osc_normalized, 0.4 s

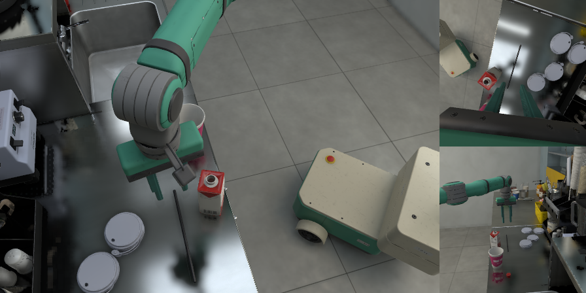R 325 699 196, 4 -4 -100, 60 80 -1, 40. Camera 86 927 788, 28 -50 -82, -87 -49 0

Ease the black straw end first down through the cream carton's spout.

[-0.298, 0.276, -0.427, -0.008, -0.016, -0.165, 0.38]
